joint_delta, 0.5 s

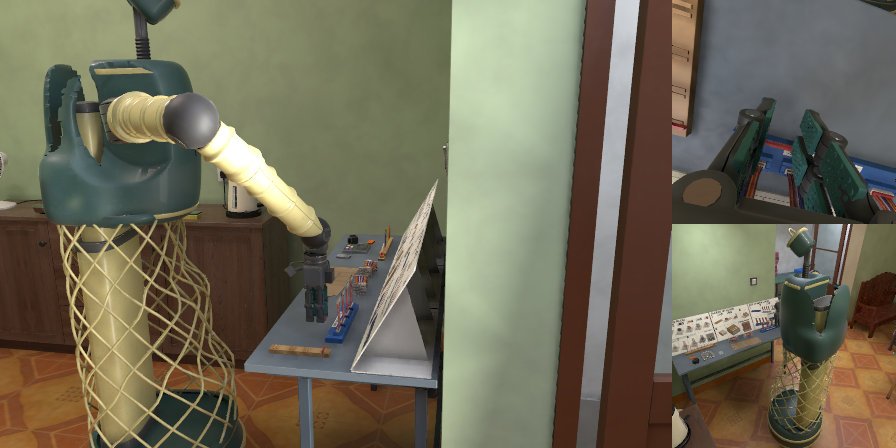R joints 98 56 41 111 78 50 -114, 604 -356 61, -1 0 -100, 16 99 0, 29. Torso joints 806. Base. Camera 745 -1822 675, -5 97 -24, 100 5 -2

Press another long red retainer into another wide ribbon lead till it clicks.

R482454523468522497510491 T499 B500500500
